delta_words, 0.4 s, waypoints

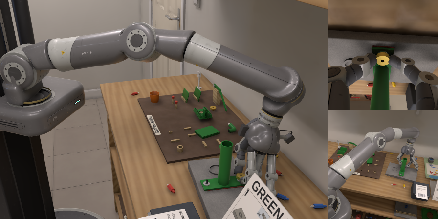R 221 613 791, -30 96 -3, 16 2 -99, 19, tips 0 -23 175, 30 118 163, 0 19 177, -30 117 163. Camera 675, 0 46 89, 100 0 0

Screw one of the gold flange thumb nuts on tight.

R left 2 near 2 cw 42 open 1t500499500i500501499m500501500r500502498
